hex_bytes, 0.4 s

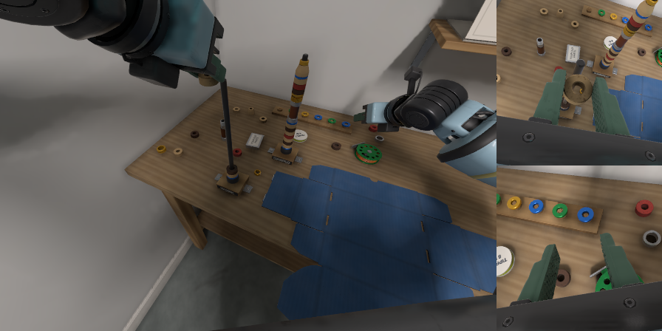R 353 334 482, 2 65 76, 100 -1 -1, 44. L -61 119 290, 28 64 71, 93 0 -36, 29. Base. Head -6 49. Camera 1257, 0 75 66, 100 0 0

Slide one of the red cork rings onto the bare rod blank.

806B36B366A580392F98E800800800800800800C5B800800800800800
